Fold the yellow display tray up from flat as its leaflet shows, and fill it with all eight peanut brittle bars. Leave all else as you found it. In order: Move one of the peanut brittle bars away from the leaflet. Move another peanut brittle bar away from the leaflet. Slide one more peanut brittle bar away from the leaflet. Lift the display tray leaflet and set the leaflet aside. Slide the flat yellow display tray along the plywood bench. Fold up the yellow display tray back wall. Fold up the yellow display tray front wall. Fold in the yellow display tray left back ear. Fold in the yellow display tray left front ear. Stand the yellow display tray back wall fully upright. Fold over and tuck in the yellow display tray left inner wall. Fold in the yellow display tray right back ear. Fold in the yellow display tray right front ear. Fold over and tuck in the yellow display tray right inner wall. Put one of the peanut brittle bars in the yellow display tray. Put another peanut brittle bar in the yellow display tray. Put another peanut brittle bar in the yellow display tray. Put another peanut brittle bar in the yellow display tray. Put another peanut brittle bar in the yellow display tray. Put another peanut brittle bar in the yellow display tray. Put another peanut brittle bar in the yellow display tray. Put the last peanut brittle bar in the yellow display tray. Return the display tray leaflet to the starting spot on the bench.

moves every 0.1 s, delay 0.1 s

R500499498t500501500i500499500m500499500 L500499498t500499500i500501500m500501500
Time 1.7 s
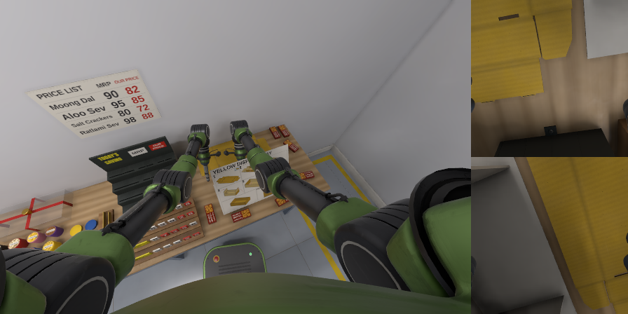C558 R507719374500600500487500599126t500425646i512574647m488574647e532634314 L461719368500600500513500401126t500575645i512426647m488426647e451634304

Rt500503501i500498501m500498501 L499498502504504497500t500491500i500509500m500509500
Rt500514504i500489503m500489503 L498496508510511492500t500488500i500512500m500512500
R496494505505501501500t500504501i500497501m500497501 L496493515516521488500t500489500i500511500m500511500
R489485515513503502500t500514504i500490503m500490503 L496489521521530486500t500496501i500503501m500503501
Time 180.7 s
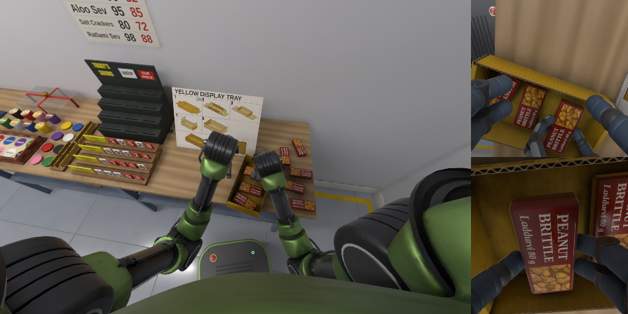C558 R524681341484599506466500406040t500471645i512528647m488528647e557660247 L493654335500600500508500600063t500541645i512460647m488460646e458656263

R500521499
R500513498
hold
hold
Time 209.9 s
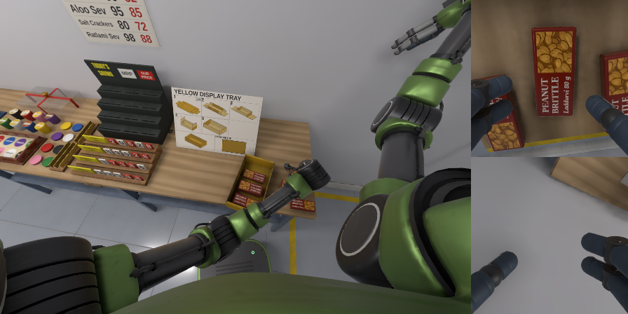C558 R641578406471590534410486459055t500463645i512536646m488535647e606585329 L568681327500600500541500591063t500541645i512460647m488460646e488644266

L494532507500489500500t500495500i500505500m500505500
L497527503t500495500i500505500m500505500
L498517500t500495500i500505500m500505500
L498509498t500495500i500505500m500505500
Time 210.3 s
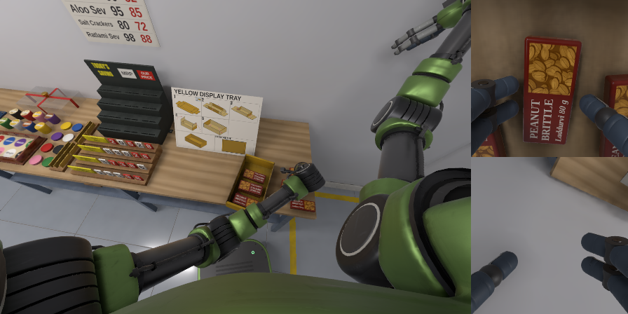C558 R641578406471590533410486459055t500463645i512536646m488535647e606585329 L567690329500600499531501595050t500534645i512466647m488466647e488645266

Lt500495500i500505500m500505500
L499500498t500496500i500505500m500505500
Lt500499500i500505500m500505500
Lt500497500i500502500m500502500
Lt500492498i500505499m500505499
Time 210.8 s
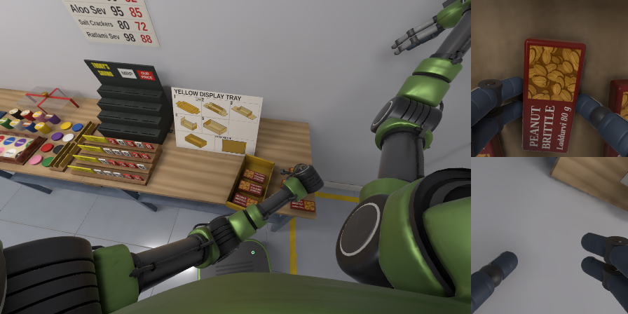C558 R641578406471590534410486459055t500463645i512536646m488535647e606585329 L566692329500600500531500595042t500531645i512471647m488472647e487645266

Lt500486497i500508498m500508498
Lt500486496i500509497m500509497
L499497499t500486496i500511497m500511497
L499485499
L499470499t500487497
L499455499
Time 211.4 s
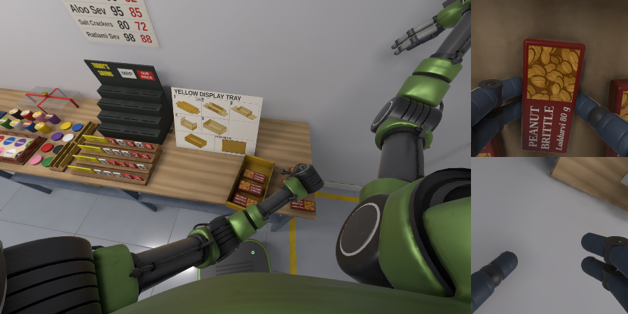C558 R641578406471590533410486459055t500463645i512536646m488535647e606585329 L566692329500600500531500595039t500528645i512471647m488471646e487645266

L498447499
L493444500
L484446503
L466457508500501500500
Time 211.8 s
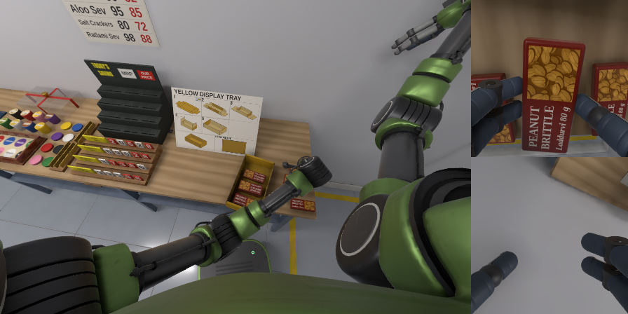C558 R641578406471590534410486459055t500463645i512536646m488535647e606585329 L566675329500600500531500595039t500528645i512471647m488471646e489643268

L449470514
L436485517500502500500
L431494519
L431505519
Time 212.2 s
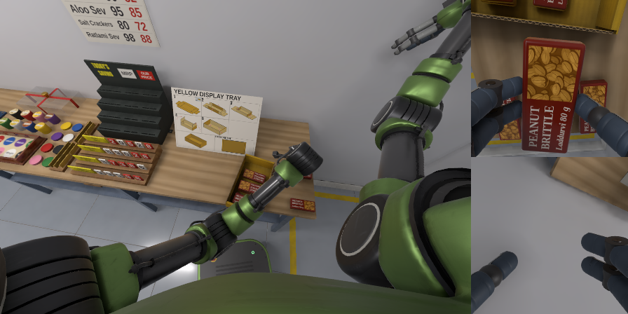C558 R641578406471589533410486459055t500463645i512536646m488535647e606585329 L552664333501600500532500595039t500528645i512471647m488471646e483646269

L434512518500501501500
L443516516500501501500
L455515512
L471510507500501500500
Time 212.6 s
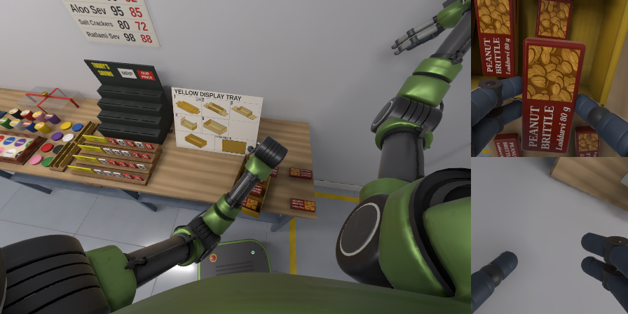C558 R642578406471590533410486459055t500463645i512536646m488535647e606585329 L533666338500600500533500594039t500528645i512471647m488471646e471652267

L485505503
hold
hold
hold
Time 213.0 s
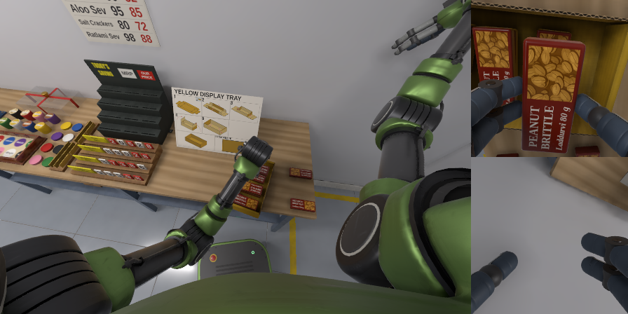C558 R642578406471590534410486459055t500463645i512536646m488535647e606585329 L523669341500600500534500594039t500528645i512471647m488471646e467653266

hold
L499513499
L500526499
L499536499
L500537499501500500500
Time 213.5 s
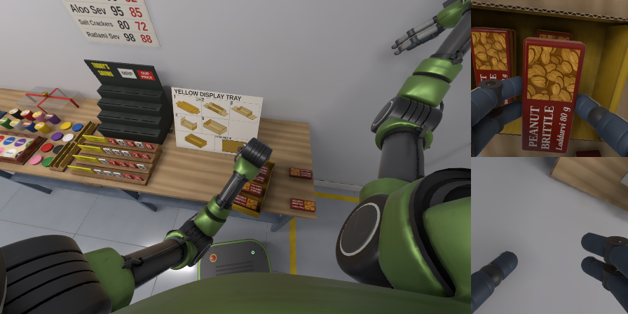C558 R642578406471590533410486459055t500463645i512536646m488535647e606585329 L523673341500600500534500594039t500528645i512471647m488471646e466654265

L499533499
L499525499
L499514499
L499507499
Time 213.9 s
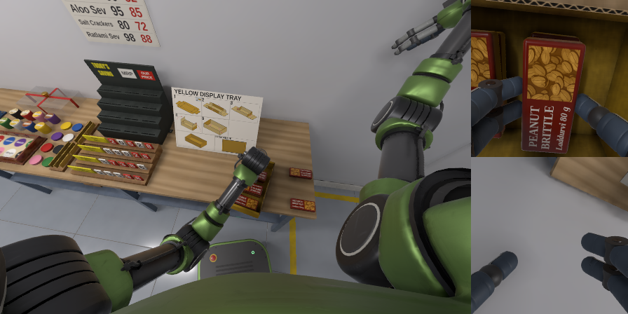C558 R642578406471590533410486459055t500463645i512536646m488535647e606585329 L523685341500600500534500594039t500528645i512471647m488471646e464655262

hold
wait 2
Lt500490498i500509498m500509498
L499498499t500497499i500503499m500503499
L499485499t500501500i500499500m500499500
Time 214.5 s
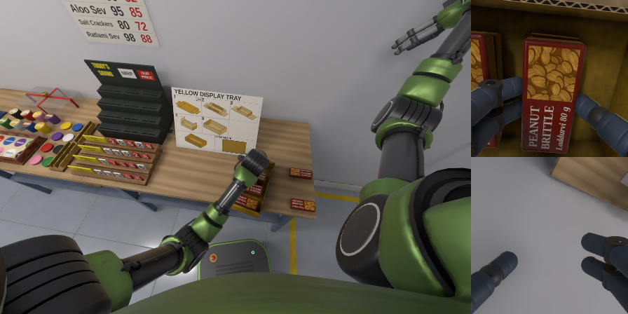C558 R642578406471590533410486459055t500463645i512536646m488535647e606585329 L523687341500600500534500594039t500529645i512471647m488471646e463655261

L500470499t500502500i500498500m500498500
L501454499t500503500i500497500m500497500
L506448499t500504500i500496500m500496500
L523453500500498500500t500512500i500489500m500489500
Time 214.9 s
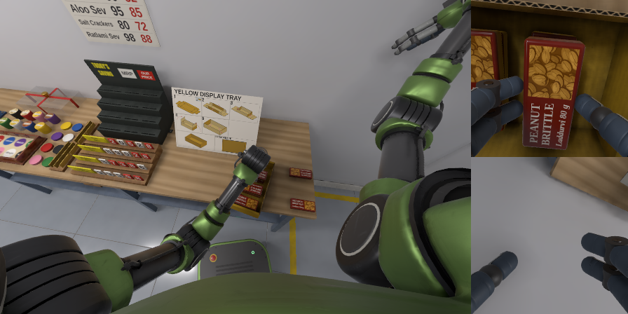C558 R642578406471590534410486459055t500463645i512536646m488535647e606585329 L523679342500600500534500594044t500531645i512469647m488469647e465655263

L543464502499496500500
L560476503499494500500
L570486504500493500500
L574493504500492500500
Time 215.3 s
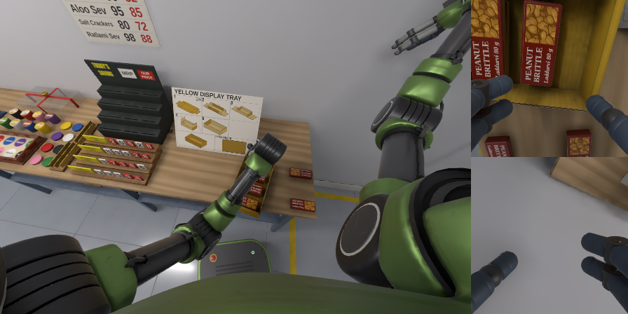C558 R642578406471590534410486459055t500463645i512536646m488535647e606585329 L535666343500600500531500595065t500542645i512459647m488460647e475649271

L575499504501493500500
L575504504501493499500
L573510504501493499500
L562519503500494499500
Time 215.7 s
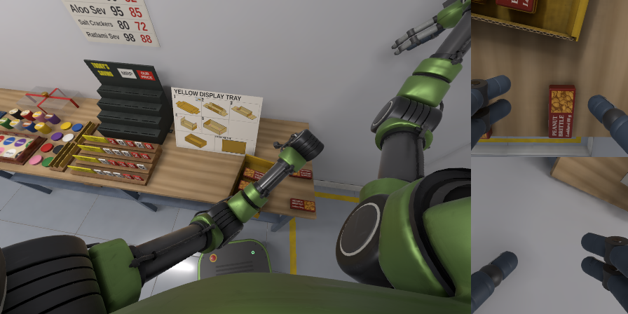C558 R642578406471590534410486459055t500463645i512536646m488535647e606585329 L560665344499600500523500597067t500543645i512459647m488459647e492638277

L548529503500495499500
L528537501
L513539500
L503529499
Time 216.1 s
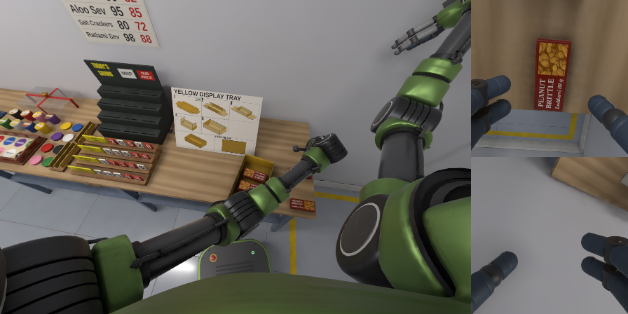C558 R641578406471590534410486459055t500463645i512536646m488535647e606585329 L577672346499600499517501599067t500543645i512459647m488459647e503626280

hold
hold
hold
L499500499
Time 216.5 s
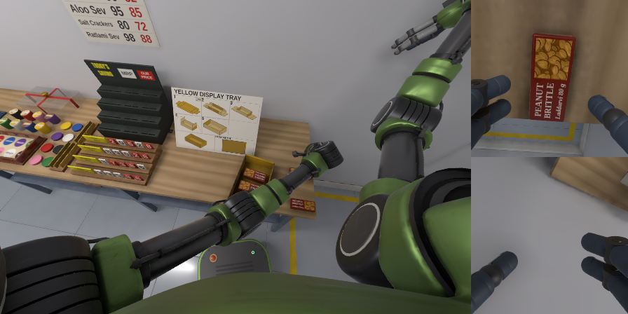C558 R641578406471590534410486459055t500463645i512536646m488535647e606585329 L579681346500600500516500599067t500543645i512459647m488459647e504626280

hold
L499507499t500495500i500505500m500505500
L498520499501499500500
L498529499t500495500i500505500m500505500
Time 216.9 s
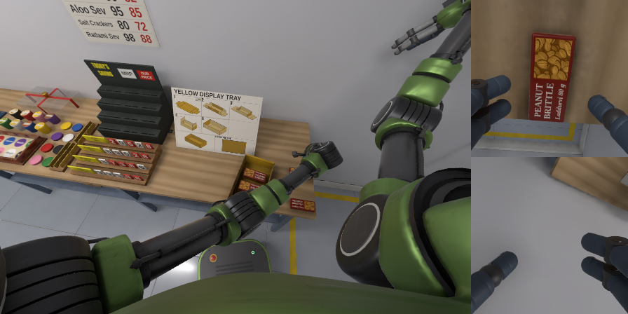C558 R641578406471590533410486459055t500463645i512536646m488535647e606585329 L579681346500600500516500599065t500542645i512459647m488459647e504626280

L498529499t500495500i500505500m500505500
L499521499t500495500i500505500m500505500
L499511499t500495500i500505500m500505500
L499505499t500495500i500505500m500505500
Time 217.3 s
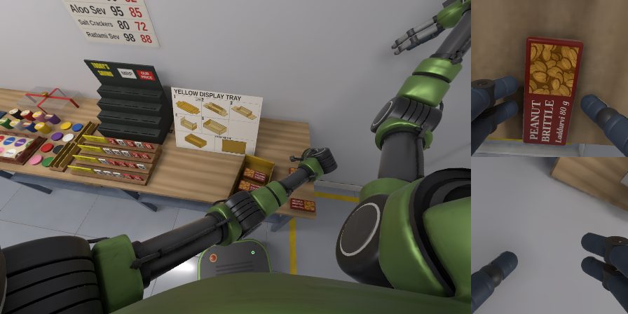C558 R641578406471590534410486459055t500463645i512536646m488535647e606585329 L579690346500600500516500599054t500536645i512465647m488465647e504625280

Lt500495500i500505500m500505500
Lt500495500i500505500m500505500
Lt500495500i500505500m500505500
Lt500499500i500502500m500502500
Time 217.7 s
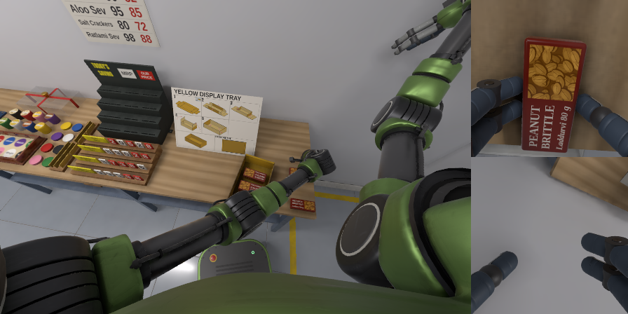C558 R641578406471590534410486459055t500463645i512536646m488535647e606585329 L579692346500600500516500599042t500530645i512471647m488471647e505625280

Lt500494499i500505499m500505499
R499499499 Lt500489497i500509498m500509498
Lt500487496i500510497m500510497
L498490499t500486496i500511497m500511497
L498475498t500487497
L499458498
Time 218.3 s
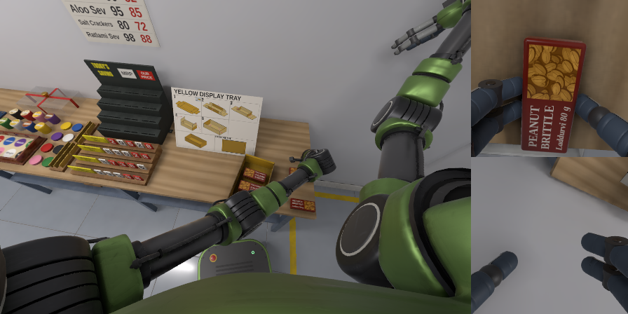C558 R641578406471590533410486459055t500463645i512536646m488535647e606585329 L579691346500600500516500599039t500528645i512471646m488471646e504625280

L499446498
L492442496500501500500
L480445492500502500500
L463455486500503500500
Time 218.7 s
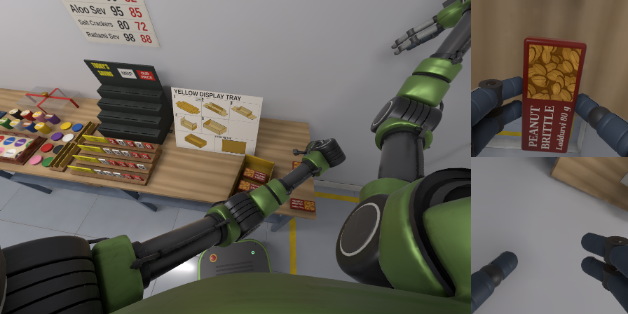C558 R641578406471590534410486459055t500463645i512536646m488535647e606585329 L578674346500600501516499599039t500529645i512472646m488472646e503627279

L446468480500505501500
L433480476500506501500
L426489473500506501500
L424496472499506501500
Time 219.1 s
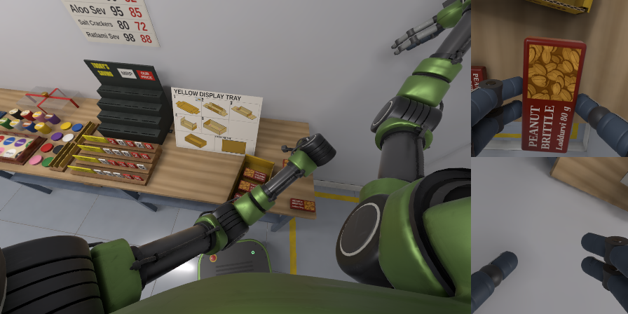C558 R641578406471590533410486459055t500463645i512536646m488535647e606585329 L561664340501600501521499598039t500529645i512472646m488472646e493638275

L425502472499507501500
L425508473499507501500
L426513473500507501500
L431516476500506500500
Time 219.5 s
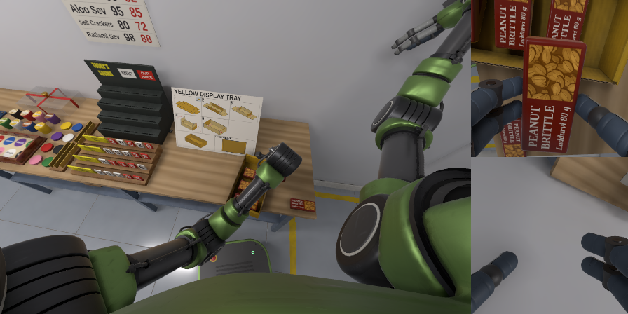C558 R642578406471590533410486459055t500463645i512536646m488535647e606585329 L536664331500600501529499596039t500529645i512472646m488472646e476650266

L441515479500505500500
L457512484
L476507490499502501500
hold
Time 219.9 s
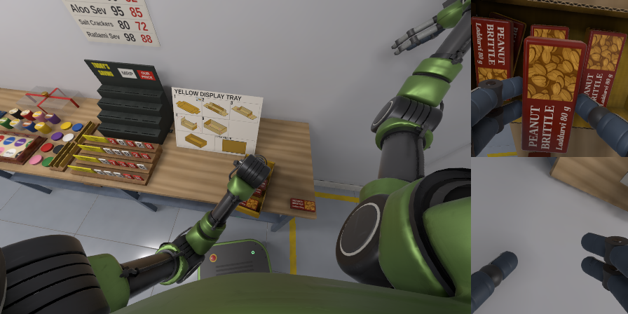C558 R642578406471590534410486459055t500463645i512536646m488535647e607585329 L519669325501600501534499594039t500529645i512472646m488472646e461657255

hold
hold
L499499499
L499500499
L499509499
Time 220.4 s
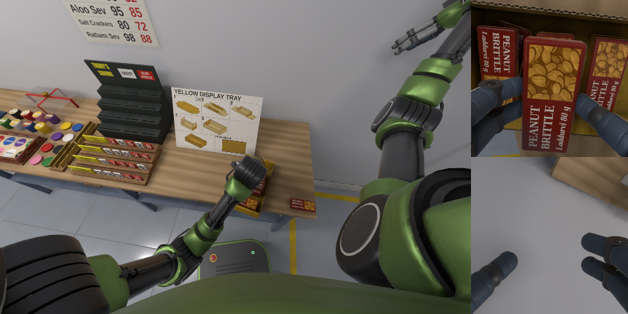C558 R642578406471590533410486459055t500463645i512536646m488535647e606585329 L517670324500600500534500594039t500529645i512472646m488472646e459658254

L499519499
L499525499
L499526499
L499523499
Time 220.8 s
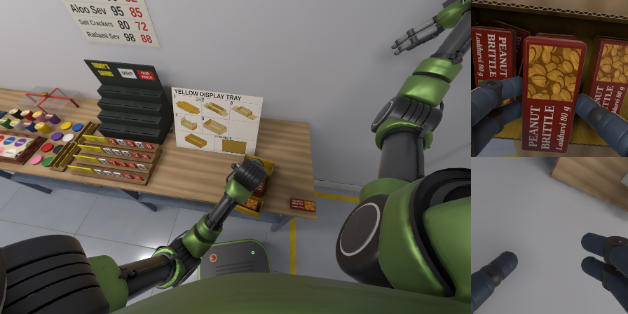C558 R642578406471590533410486459055t500463645i512536646m488535647e606585329 L517675324500600500534500594039t500529645i512472646m488472646e457658252

L499518498
L499511499
hold
hold
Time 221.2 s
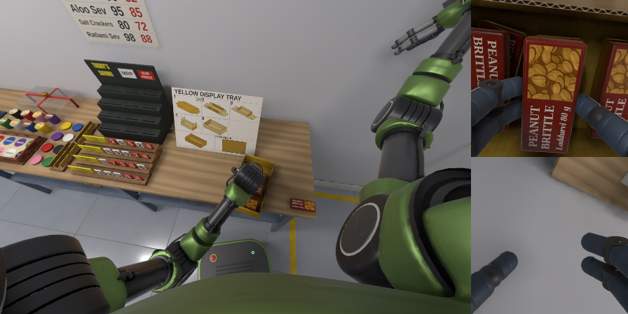C558 R642578406471590533410486459055t500463645i512536646m488535647e606585329 L517681324500600500534500594039t500529645i512472646m488472646e455659250

hold
hold
L499500499t500494499i500506499m500506499
L499498499t500501500i500501500m500501500
L499487499t500501500i500498500m500498500
